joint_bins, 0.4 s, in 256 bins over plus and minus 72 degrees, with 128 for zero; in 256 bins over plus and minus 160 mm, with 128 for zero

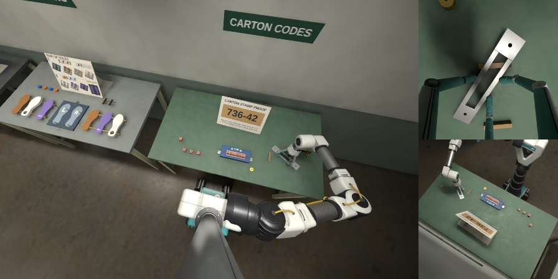R joints 63 71 -83 84 -101 73 48, 470 -464 18, -4 -6 -100, -84 54 0, 51, tips 0 -34 199, 25 19 198, -25 17 199. Torso joints 420. Base. Camera 40 2 1121, 37 10 -93, 24 -97 -1

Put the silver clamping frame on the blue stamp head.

131 132 130 139 126 132 132 43 128 126 129 129 128 128 131 127 127 128 128 128 128
